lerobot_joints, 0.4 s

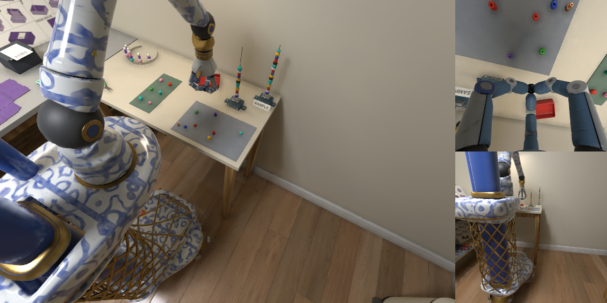R joints -3 36 -9 107 9 37 -85, 511 -35 883, 0 0 -100, 29 96 0, 12, tips 0 -14 132, 12 7 132, -12 7 132. Torso joints 559. Base. Camera -58 -402 1479, 50 21 -84, 47 -88 6
{"j1.pos": -2.8, "j2.pos": 36.4, "j3.pos": -9.2, "j4.pos": 106.8, "j5.pos": 8.8, "j6.pos": 37.4, "j7.pos": -85.0, "grip.pos": 8, "thumb_x.pos": 0.0, "thumb_y.pos": -13.9, "thumb_z.pos": 132.2, "index_x.pos": 12.2, "index_y.pos": 6.9, "index_z.pos": 131.8, "middle_x.pos": -12.1, "middle_y.pos": 6.6, "middle_z.pos": 132.0, "t1.pos": 559.0, "forward.pos": 0.0, "left.pos": 0.0, "turn_left.pos": 0.0}

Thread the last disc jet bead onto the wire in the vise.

{"j1.pos": 4.7, "j2.pos": 30.5, "j3.pos": -5.6, "j4.pos": 100.7, "j5.pos": 3.9, "j6.pos": 48.7, "j7.pos": -102.1, "grip.pos": 0, "thumb_x.pos": 0.0, "thumb_y.pos": -6.9, "thumb_z.pos": 127.1, "index_x.pos": 3.3, "index_y.pos": 1.8, "index_z.pos": 125.6, "middle_x.pos": -3.1, "middle_y.pos": 1.6, "middle_z.pos": 125.7, "t1.pos": 559.0, "forward.pos": 0.0, "left.pos": 0.2, "turn_left.pos": 0.0}
